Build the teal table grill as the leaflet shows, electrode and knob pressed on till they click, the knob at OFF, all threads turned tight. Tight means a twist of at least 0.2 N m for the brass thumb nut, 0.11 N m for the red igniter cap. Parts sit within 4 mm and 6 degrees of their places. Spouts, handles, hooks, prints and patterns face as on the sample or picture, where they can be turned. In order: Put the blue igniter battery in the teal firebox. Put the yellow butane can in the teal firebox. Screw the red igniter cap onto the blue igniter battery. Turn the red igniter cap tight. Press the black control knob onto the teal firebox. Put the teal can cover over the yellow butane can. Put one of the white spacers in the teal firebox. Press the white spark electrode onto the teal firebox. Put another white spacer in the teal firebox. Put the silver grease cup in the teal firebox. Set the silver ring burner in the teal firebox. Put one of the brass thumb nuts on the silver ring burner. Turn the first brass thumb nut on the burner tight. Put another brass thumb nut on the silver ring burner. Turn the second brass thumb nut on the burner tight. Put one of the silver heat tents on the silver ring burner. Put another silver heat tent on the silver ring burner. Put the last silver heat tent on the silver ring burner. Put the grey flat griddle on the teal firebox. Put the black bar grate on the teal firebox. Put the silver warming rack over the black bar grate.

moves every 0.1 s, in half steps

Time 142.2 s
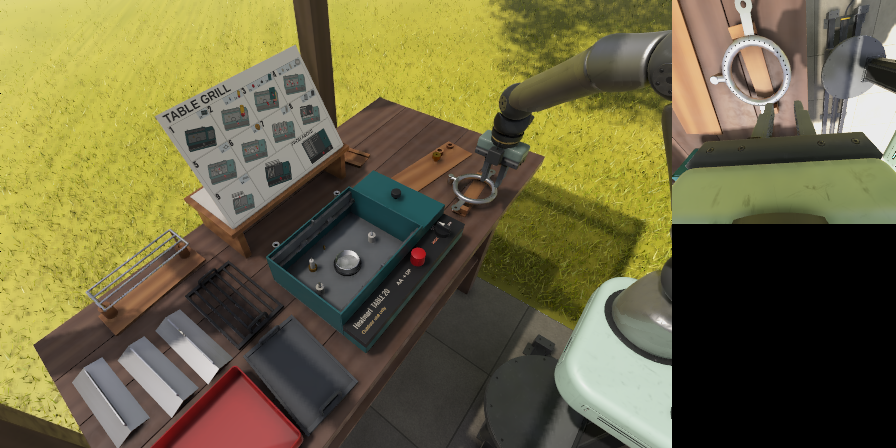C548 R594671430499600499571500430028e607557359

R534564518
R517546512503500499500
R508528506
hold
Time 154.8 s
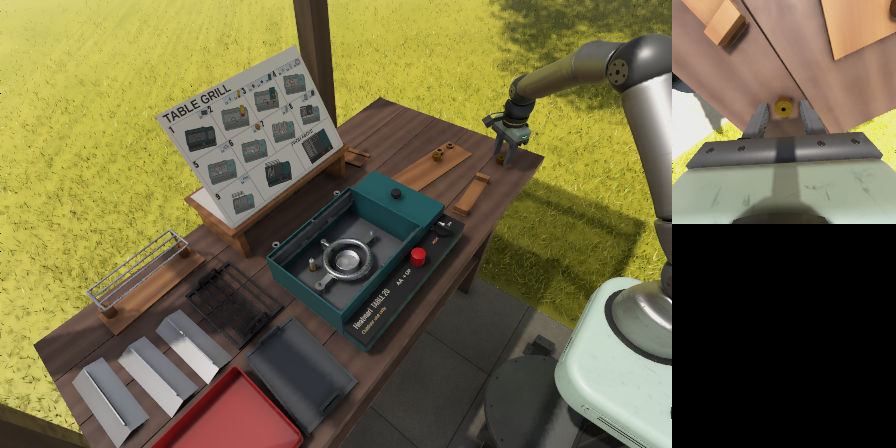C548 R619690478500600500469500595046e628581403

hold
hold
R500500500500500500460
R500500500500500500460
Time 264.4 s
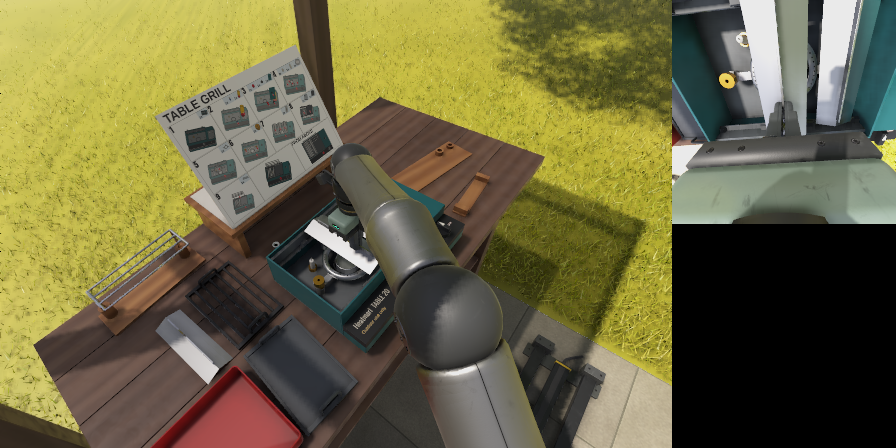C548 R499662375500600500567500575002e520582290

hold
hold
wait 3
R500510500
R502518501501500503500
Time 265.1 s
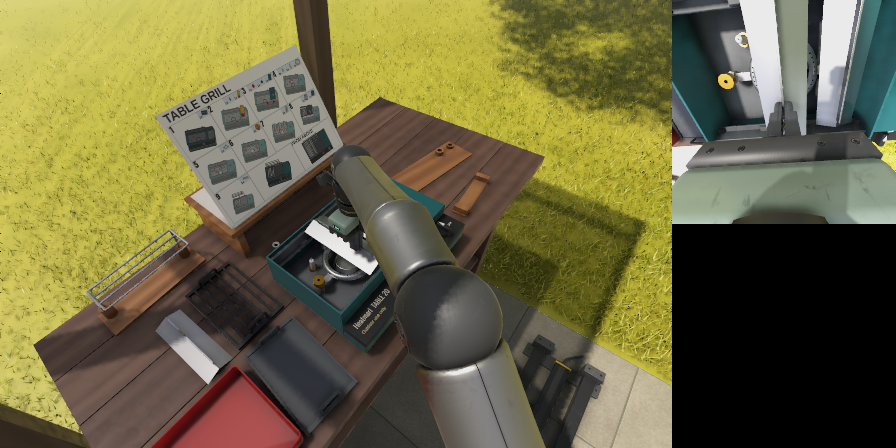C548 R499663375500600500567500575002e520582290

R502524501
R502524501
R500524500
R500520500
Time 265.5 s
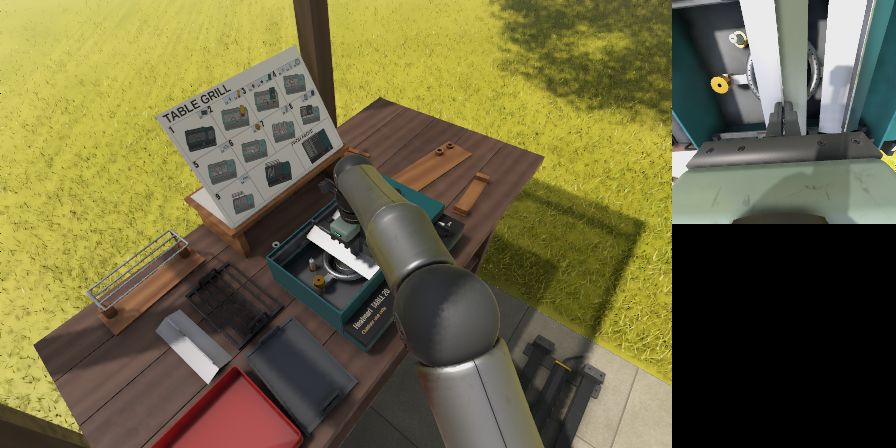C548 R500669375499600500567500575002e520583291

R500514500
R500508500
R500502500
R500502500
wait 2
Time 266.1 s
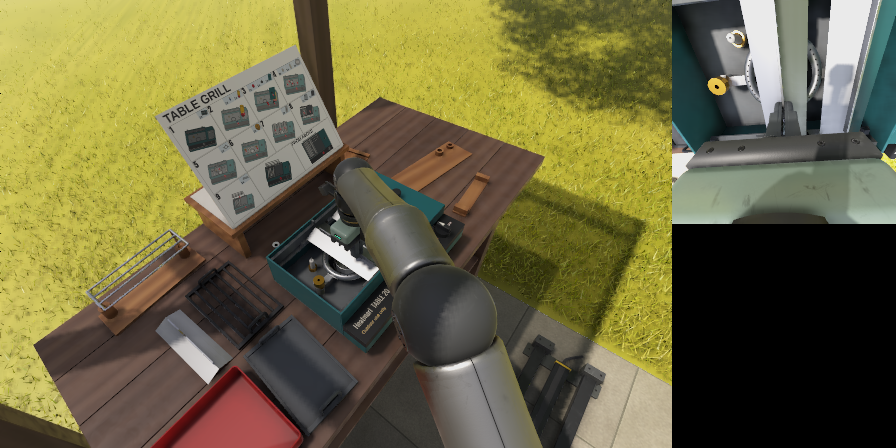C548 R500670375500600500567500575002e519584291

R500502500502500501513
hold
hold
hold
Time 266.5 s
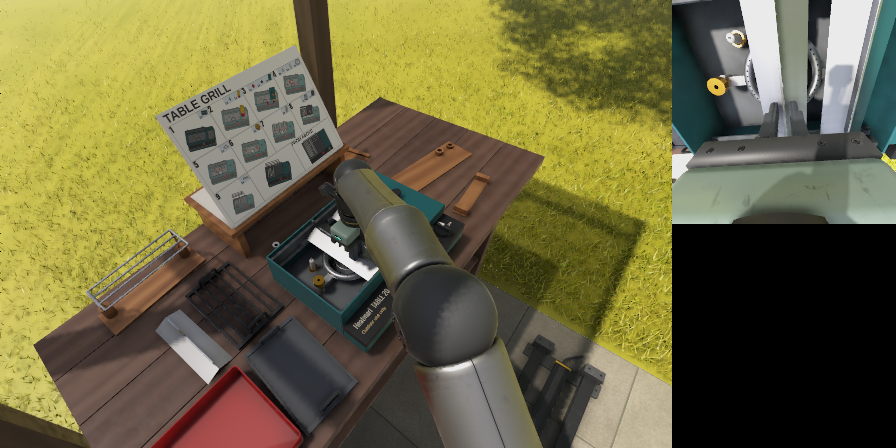C548 R500670375500600501567500575015e519584291

R500490500
R500472500
R489452495
R474438484
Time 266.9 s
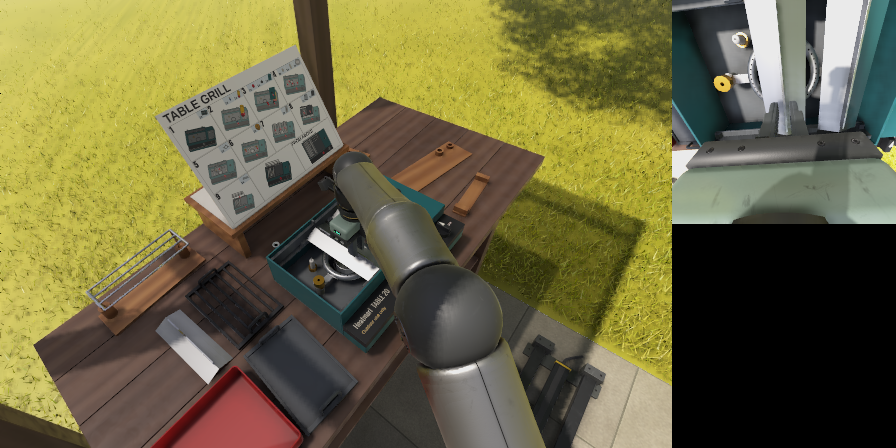C548 R499665375499600501567500575015e520582290

R449442468498498499500
R419456450
R398480439500498500500
R392496433500498500500
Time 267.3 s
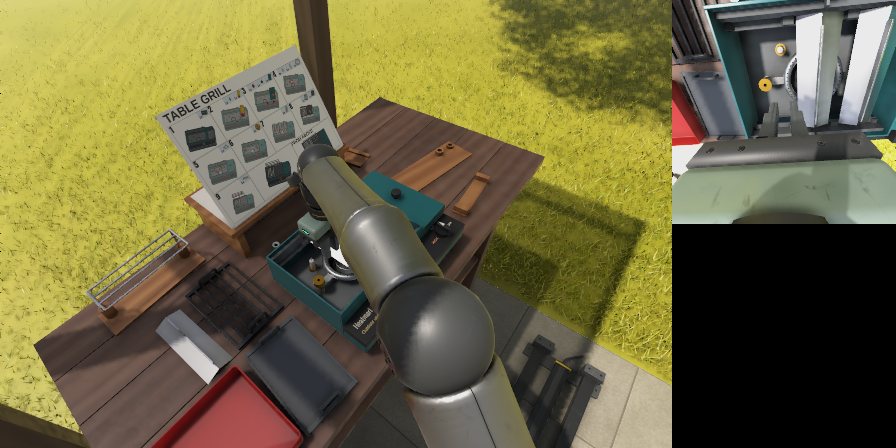C548 R482655365499600500566500575015e514577282

R392508433500498500510
R392512433500498500500
R392514433498498499500
R392516433498498499500
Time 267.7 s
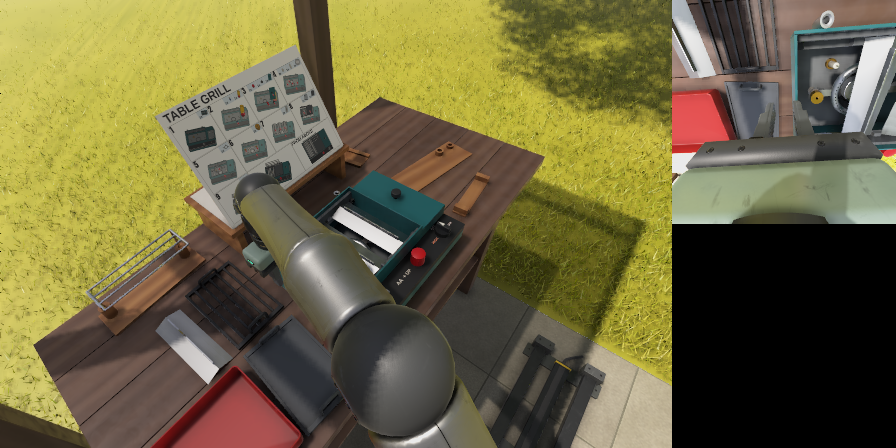C548 R458657351500600500565500576025e503577276

R390516433500498500500
R392514433500498500500
R393522436500498500500
R394530439500498500500
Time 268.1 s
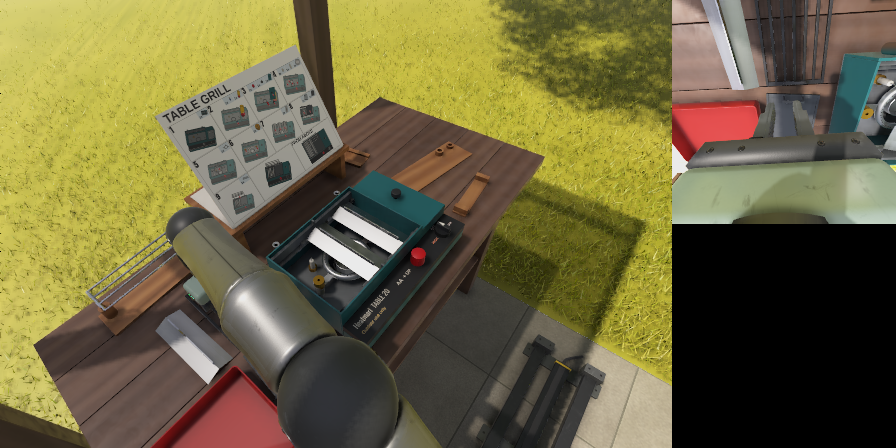C548 R434661337500600500564500577025e492582271

R400544444
R412562456500498500500
R434570472
R457570489
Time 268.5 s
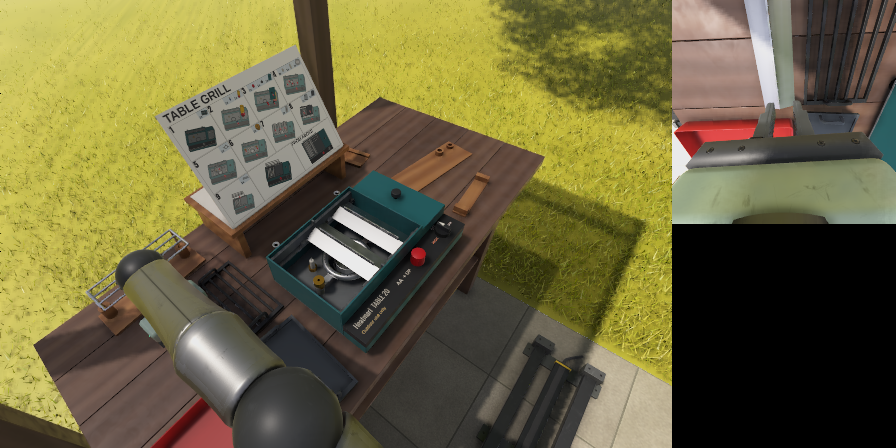C548 R415674328501600500563499578025e480594270

R476556500
R487540505
R494522504
hold
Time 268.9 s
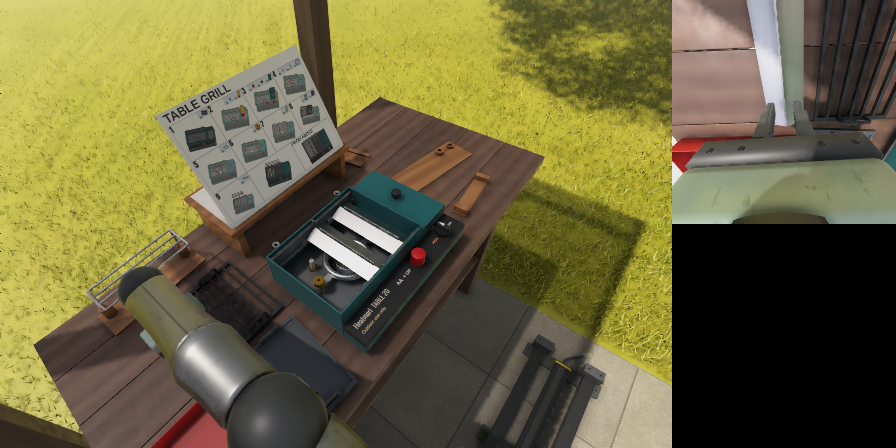C548 R411683328501600500562499578025e477601271

hold
hold
hold
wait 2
R496518505499500502500
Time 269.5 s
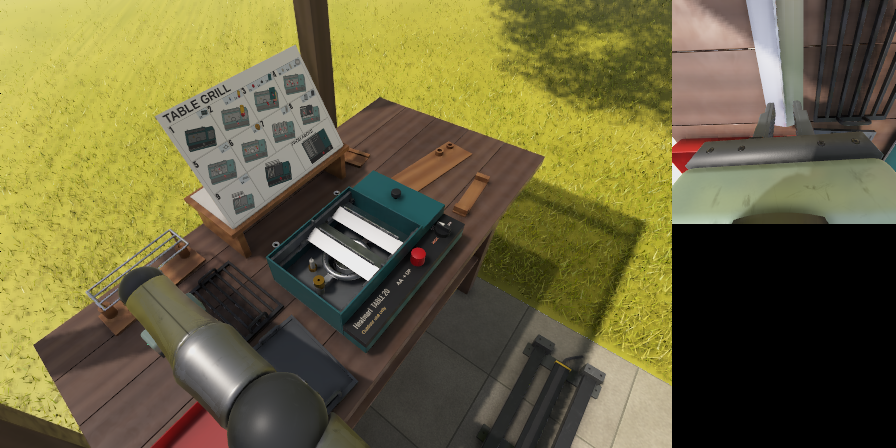C548 R411683328500600500562500578025e477601271

R492534507
R493536506
R495526502
R497516501
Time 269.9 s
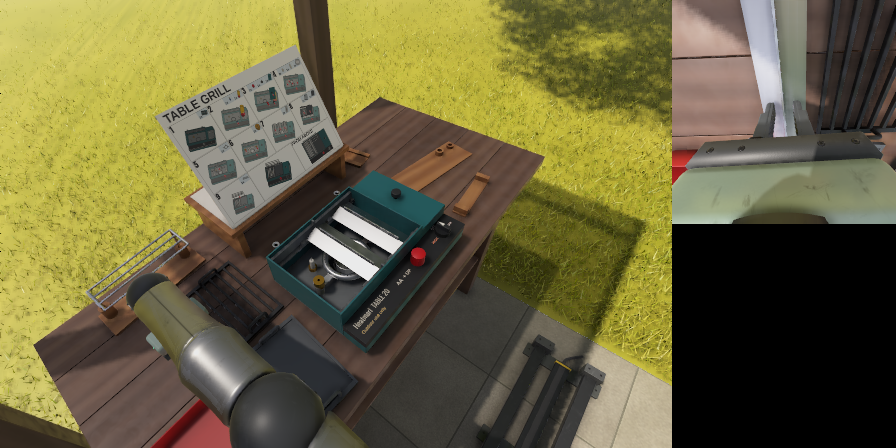C548 R410690330500600500563500578025e476606273

hold
hold
R500500500500500500475
hold
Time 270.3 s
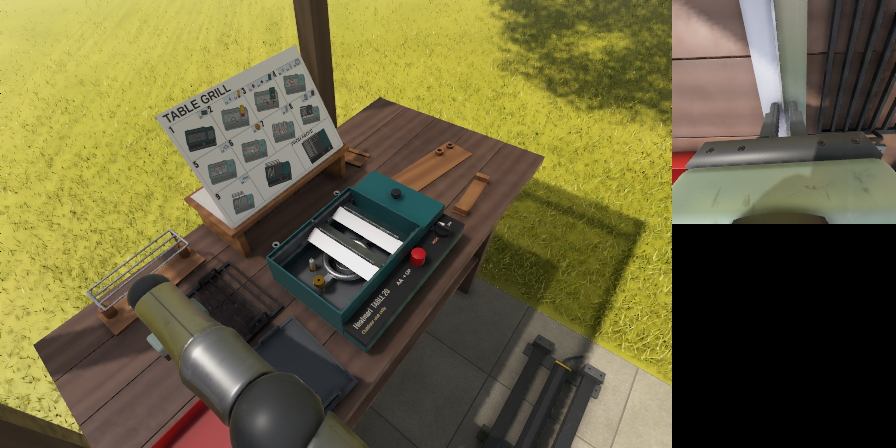C548 R410690330500600500563500578002e476606273

hold
hold
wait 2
R501480498
R506454501
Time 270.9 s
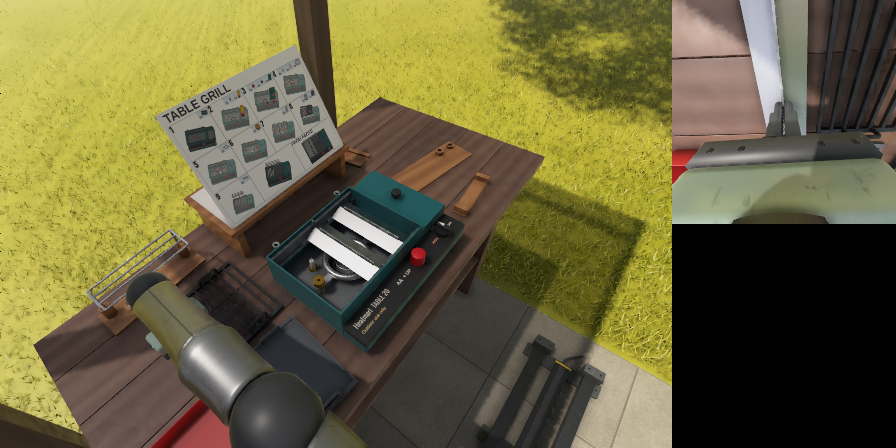C548 R410688329500600500563500578002e476606273

R522428510
R544414520500502500500
R574414531e545424494
R598424540500502500500
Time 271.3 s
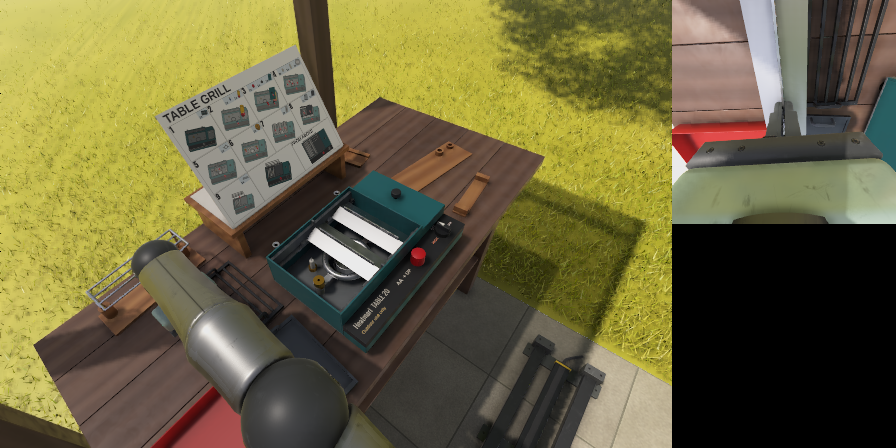C548 R422670334500600500563500577002e482593272

R611438546500504500500
R618448549
R620454550500502500500
R619456547500502500500
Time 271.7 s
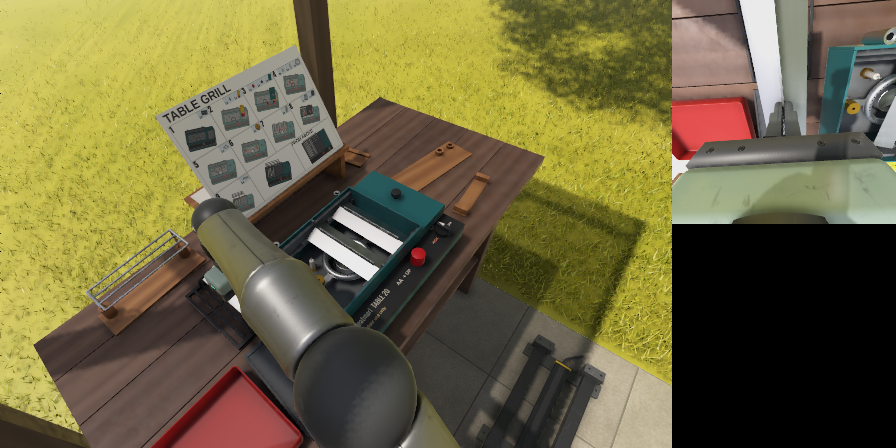C548 R448659344499600500565501576002e497578273

R620460550501502498500
R620466550501502498500
R615480548
R604496543500502500500
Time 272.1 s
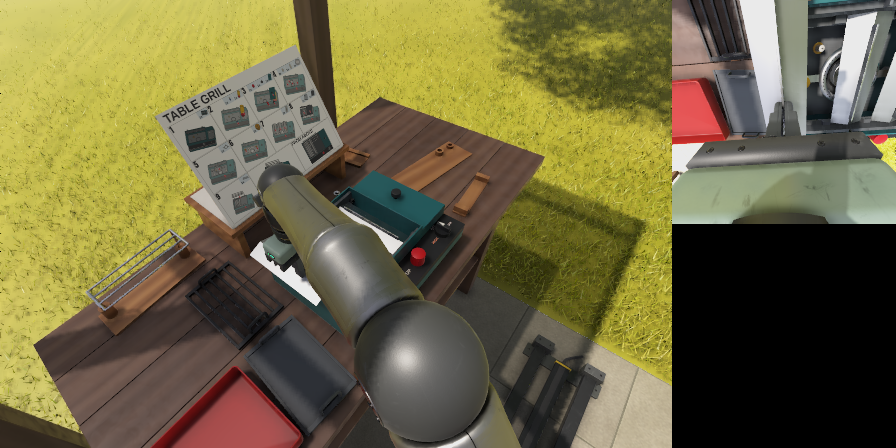C548 R474653354500600500566500575002e510571274

R576520532
R546540519
R521540507
R507528503
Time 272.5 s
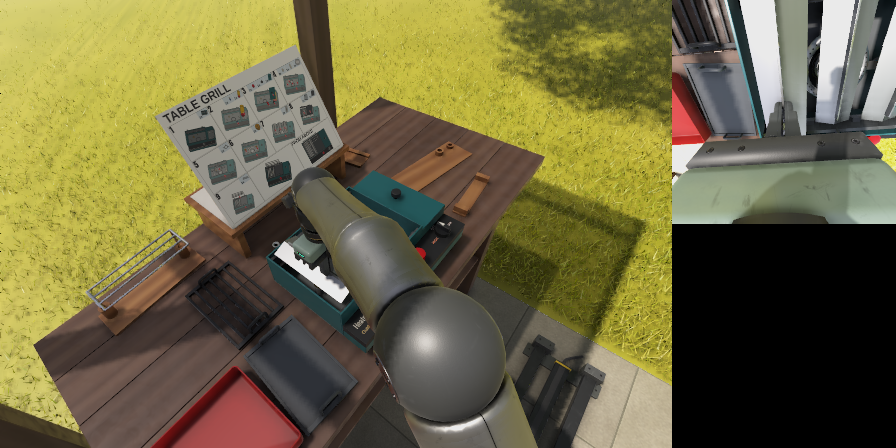C548 R483661358500600500566500575002e514572278

R502512501
R500504500
hold
hold
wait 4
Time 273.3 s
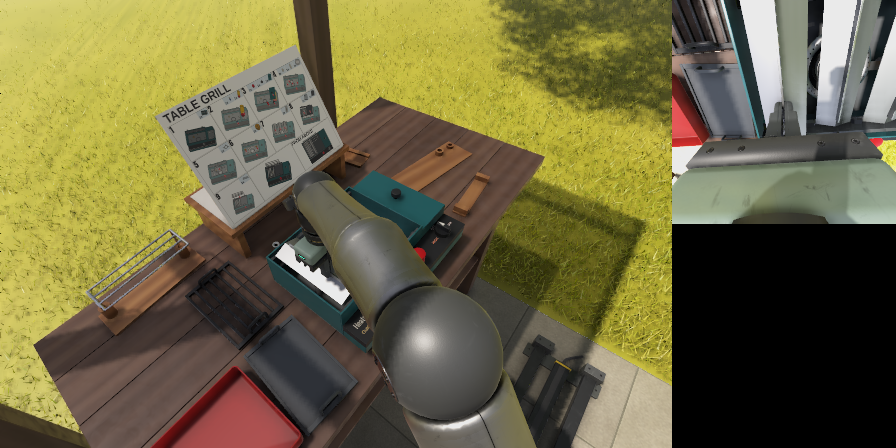C548 R483662358500600500566500575002e514572278

R502508501502502501500
R502518501
R500522500
R500524500
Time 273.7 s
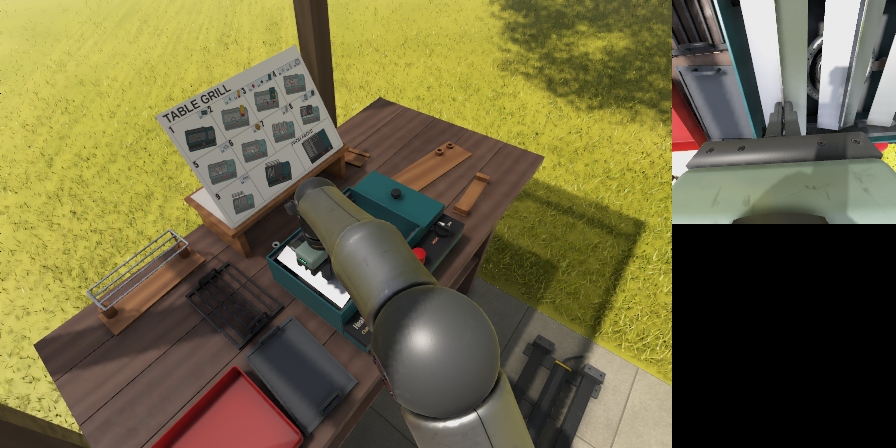C548 R484666358500600501567500574002e513573279

R500524500
R500520500
R500514500
R500508500
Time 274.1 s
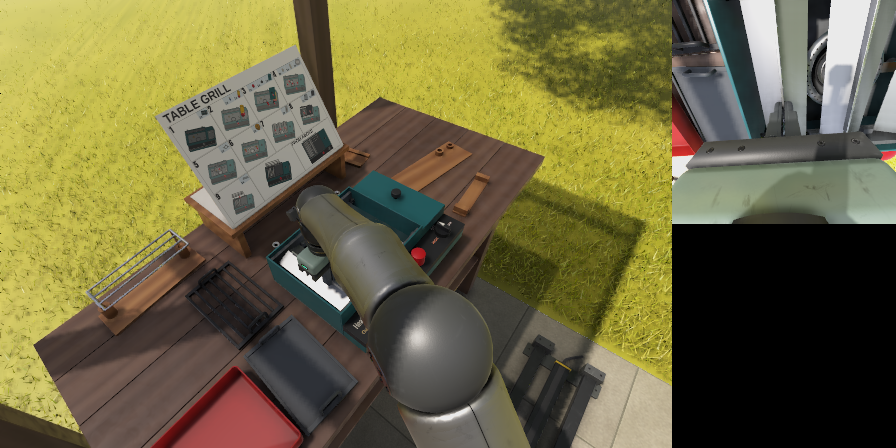C548 R484670358500600501567500574002e513574280

hold
hold
R500502500501500503513
hold
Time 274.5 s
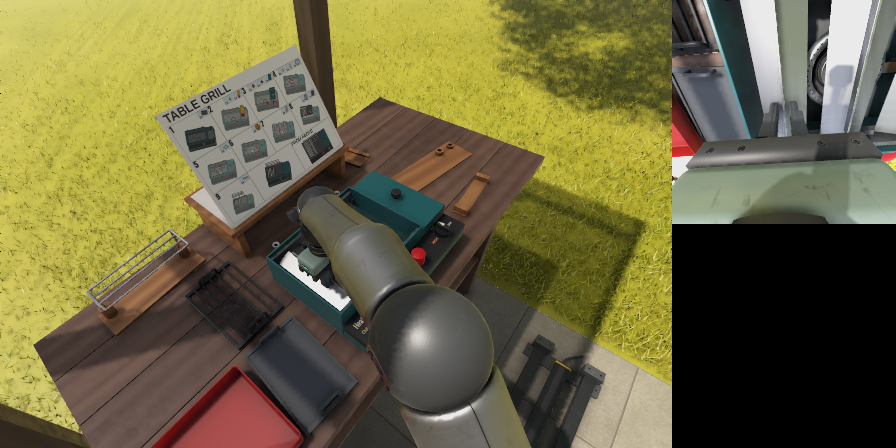C548 R484670358499600501567500574015e513575280

R500500500500500500500
hold
R500490500
R500470500
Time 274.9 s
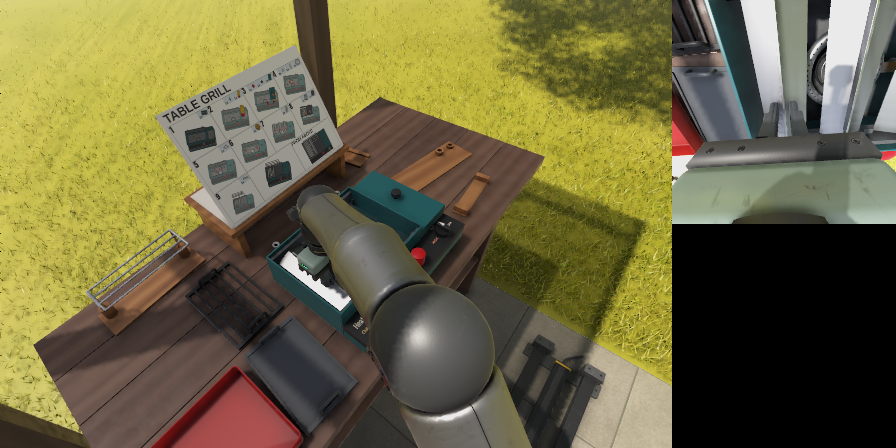C548 R484668358499600500567500574015e513574280

R499454482499486502500
R498446451497462503500
R497452420495440502500
R494466396493426501500
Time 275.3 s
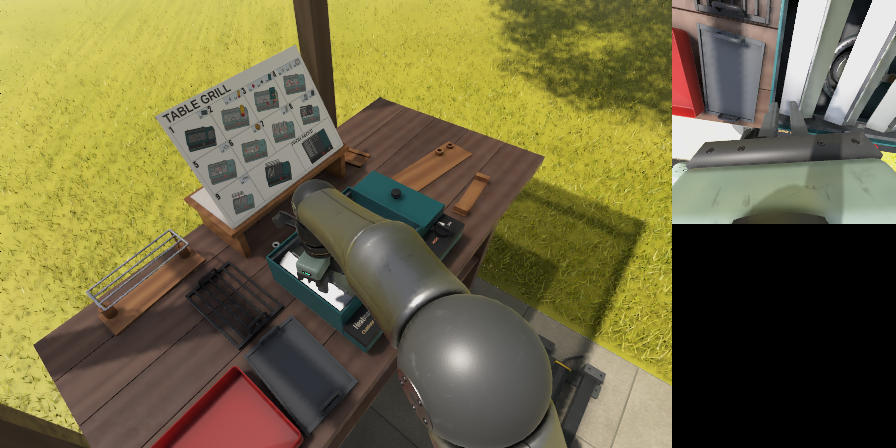C548 R483658345498600497539503592015e518566272

R493482385491420500500
R495492381491418500500
R495506379492418499509
R494522377492418499500
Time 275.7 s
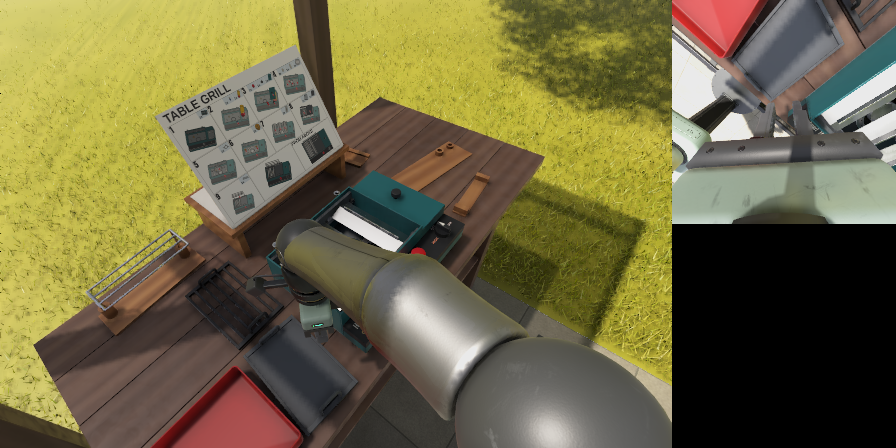C548 R481658319502600492478509597024e523556259

R494548387493424497500
R493572405494432495500
R493584429495446496500
R495582458496466498500
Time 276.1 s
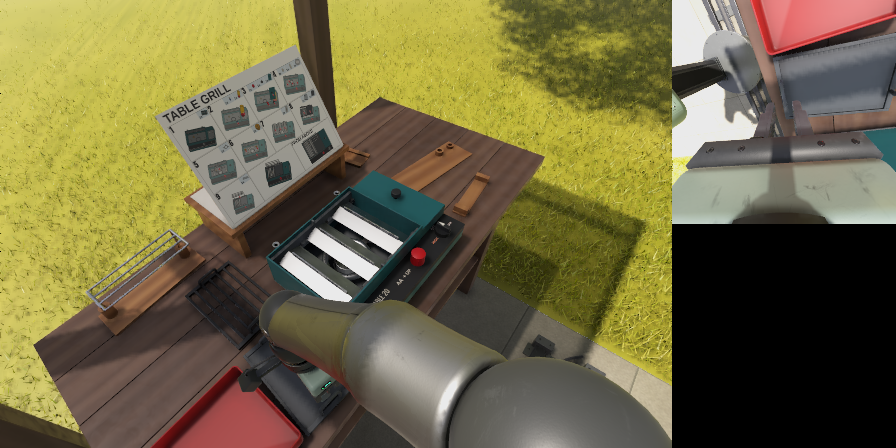C548 R479673300509599490437513576024e522555256

R497566479498482499500
R494544489
R496524494
hold
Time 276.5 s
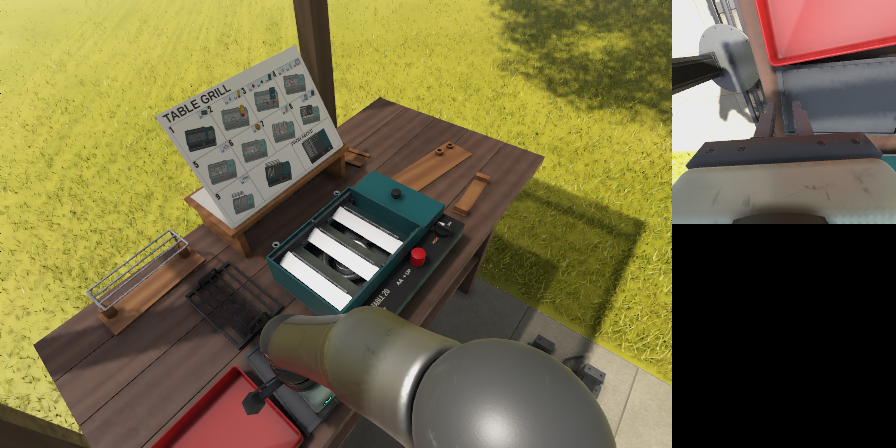C548 R478682298510599490433514573024e518558260

hold
hold
R500500500
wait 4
R501512498497498501500
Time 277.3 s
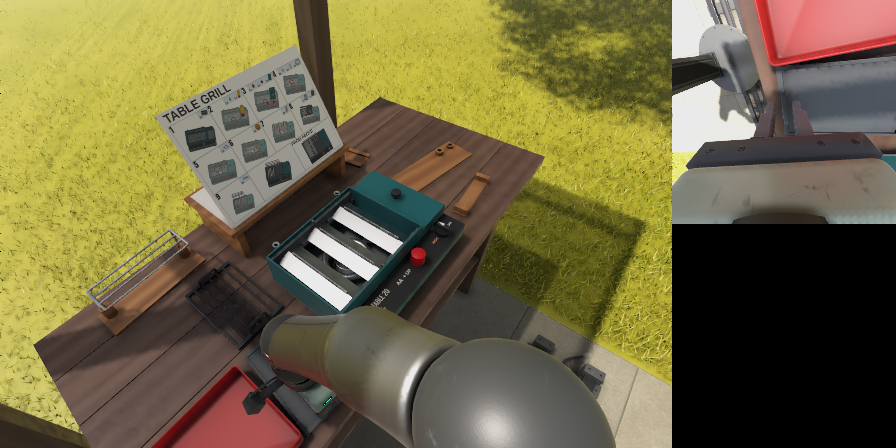C548 R478682298510599490433514573024e518558260

R502524496
R504532495500498500500
R504532495
R503528497
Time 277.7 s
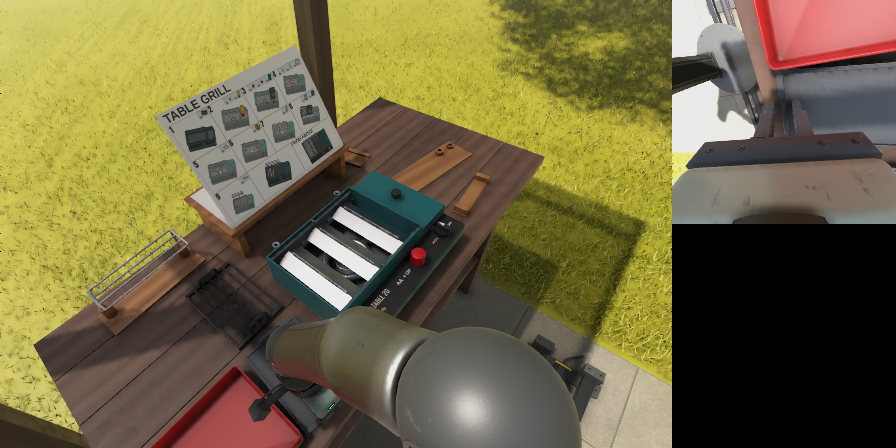C548 R479689297510599489432514572024e516561263

R501520498
R501510498
R500504500
hold
R500500500500500500476
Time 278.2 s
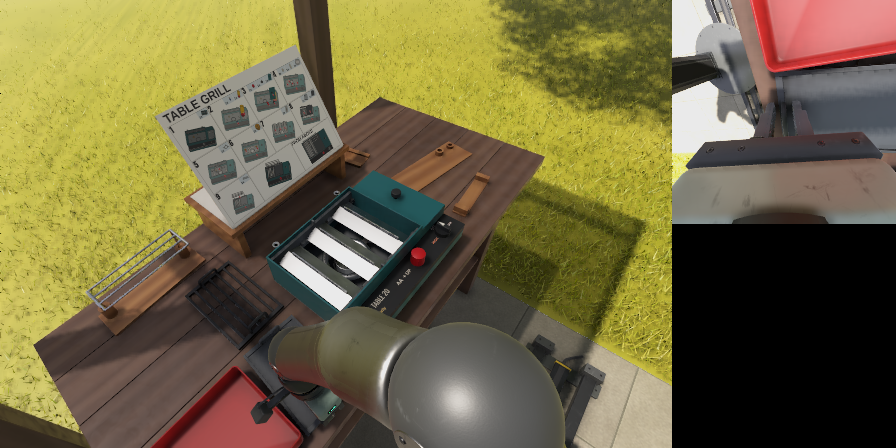C548 R479691297510599490432514572024e515562265

hold
hold
hold
hold
hold
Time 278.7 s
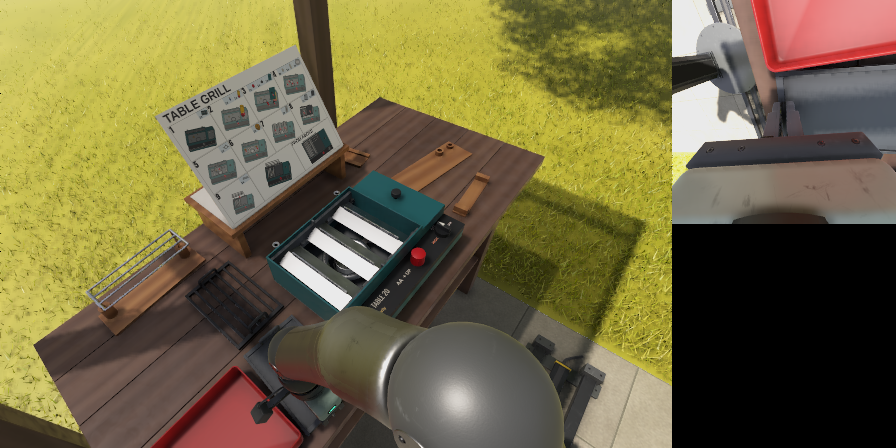C548 R479691297510599489432515572007e515562265

R500478500
R500454500
R499422502
R498394504503498503500
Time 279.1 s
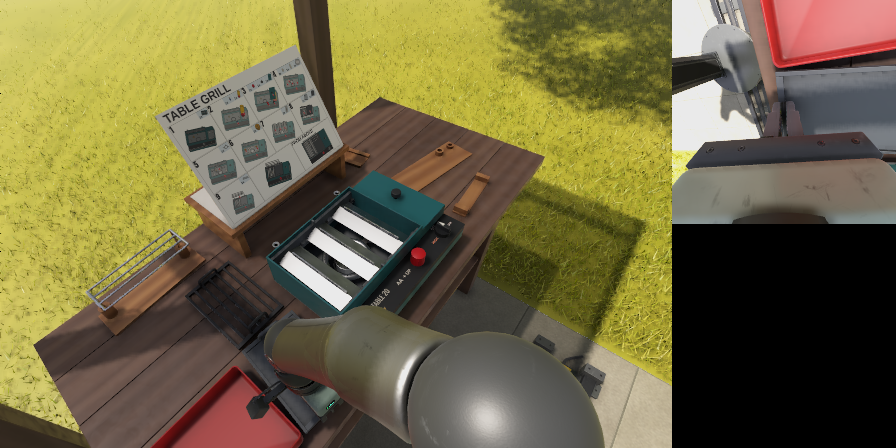C548 R479682296510599488432516572007e519558260

R499376506503496503500
R503378512
R518402539502498501500
R535430568502496501500
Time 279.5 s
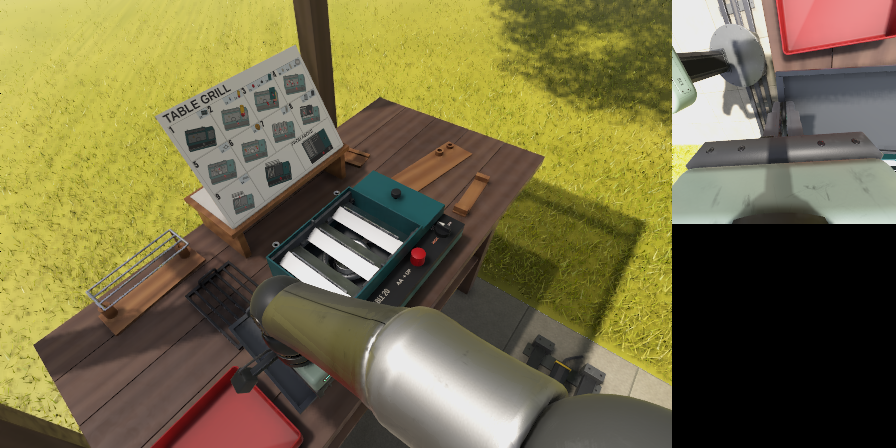C548 R481657300510599489430515570007e527551250

R548462597
R555484615504498502500
R560494624504496502500
R561496622
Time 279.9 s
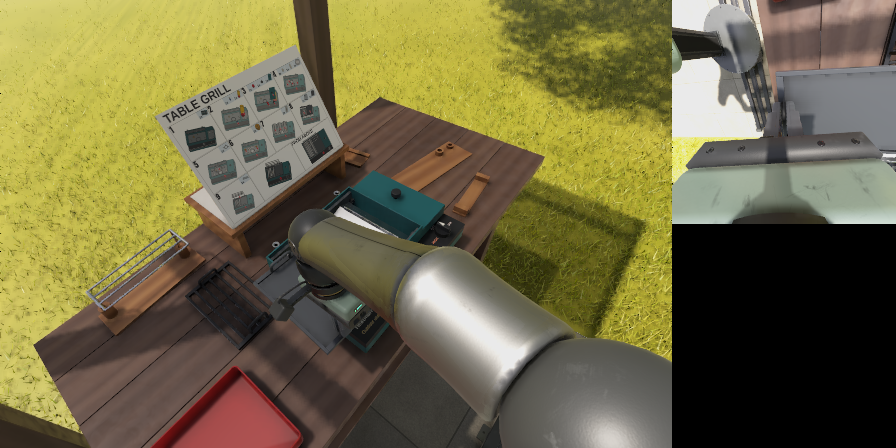C548 R493652324510599489428515568007e529555260

R561496622504498500500e501534562
R560496624504498500500e502540564
R561494622504496502500
R562494620
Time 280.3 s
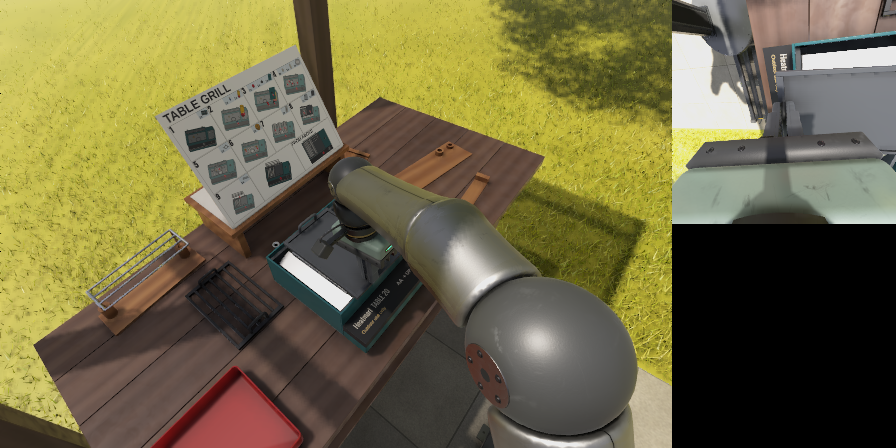C548 R507651350511599489427515566007e530565276

R556498613
R549504601505498502500
R537518574
R524530548504500502500
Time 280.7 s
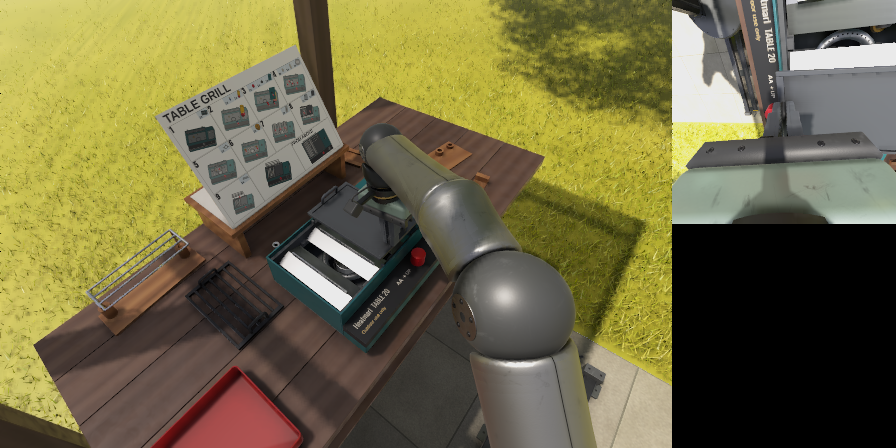C548 R519653371510599490426514566007e533578290

R511530525
R503524508
R500510500
hold
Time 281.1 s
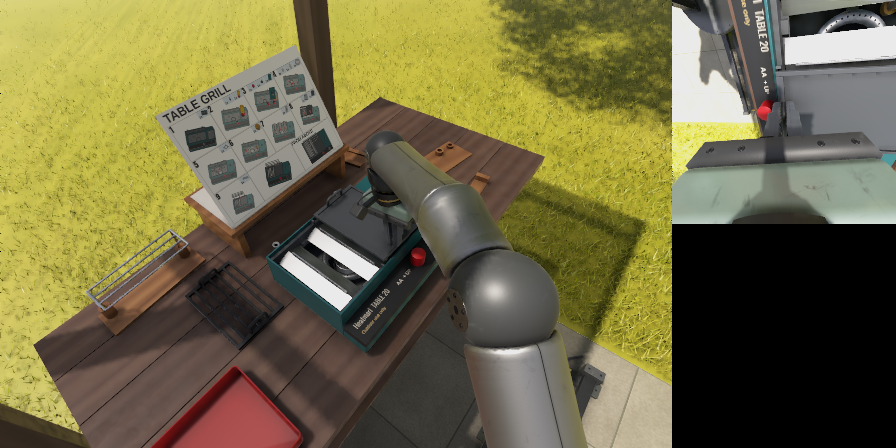C548 R521659374510599490426514566007e534582293

hold
R500496500504500502500
hold
hold
R497498501503500503500
